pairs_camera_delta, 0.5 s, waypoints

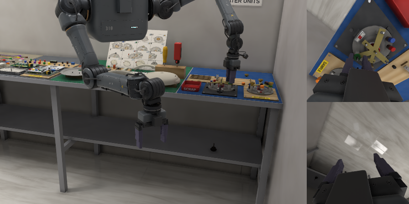R -7 148 1176, -2 94 34, -86 15 -48, 94. L 428 -121 1741, -3 94 34, -26 -34 91, 29. Base. Camera 531, 2 -94 -34

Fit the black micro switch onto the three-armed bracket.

R: position x=+0 y=+0 z=+0 | L: position x=-69 y=-49 z=+49 rotation rx=+0.2 ry=-5.5 rz=-2.2 grip=-6 | base forward=+0 left=+0 turn_left=+0.0
